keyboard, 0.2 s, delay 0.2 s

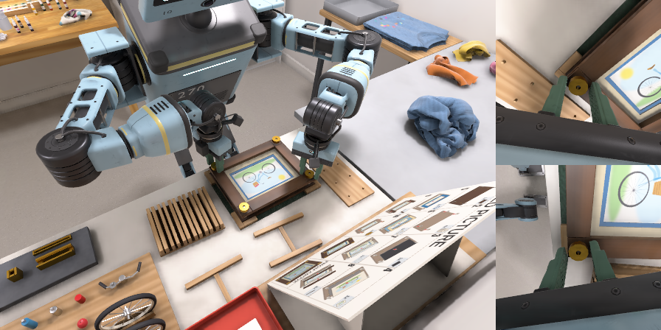R -106 648 573, 0 100 1, 71 1 -70, 33. L 170 647 539, 1 100 1, -89 0 45, 33. Base. Camera 706, -1 75 66, 100 1 0

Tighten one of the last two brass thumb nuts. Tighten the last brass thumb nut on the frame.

R> q24 L> w1 q24
